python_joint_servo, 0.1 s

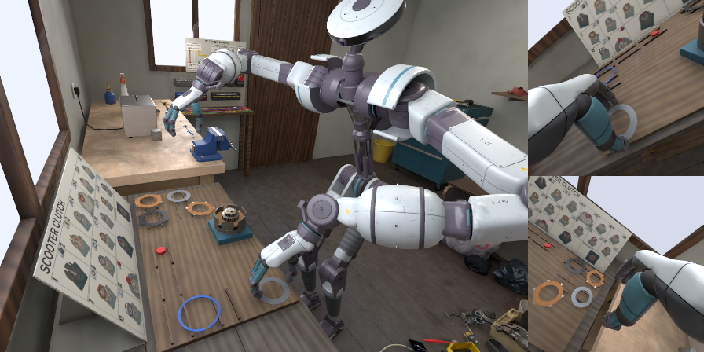R joints 145 82 -122 129 -115 63 -126, 600 -367 286, 0 1 -100, 100 0 0, 86, tips 22 5 153, 30 111 155, 6 112 154. L joints 79 72 -85 127 29 -55 68, 579 281 38, 1 0 -100, -99 10 -1, 82, tips 21 -6 153, 30 -109 154, 6 -110 154. Torso joints 484. Base. Camera 953 734 647, -51 -74 -44, -84 53 8
right.servo_j([2.533, 1.430, -2.133, 2.253, -2.013, 1.095, -2.199])
right.gripper.move(0.086)
right.move_thumb(0.022, 0.005, 0.153)
right.move_index(0.030, 0.111, 0.155)
right.move_middle(0.006, 0.112, 0.154)
left.servo_j([1.375, 1.254, -1.488, 2.212, 0.510, -0.965, 1.183])
left.gripper.move(0.082)
left.move_thumb(0.021, -0.006, 0.153)
left.move_index(0.030, -0.109, 0.154)
left.move_middle(0.006, -0.110, 0.154)
torso.move(0.484)
base.move(0.000, 0.000, 0.000)

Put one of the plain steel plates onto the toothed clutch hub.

left.servo_j([1.371, 1.251, -1.489, 2.208, 0.504, -0.962, 1.185])
left.move_thumb(0.021, -0.007, 0.153)
left.move_middle(0.005, -0.110, 0.154)
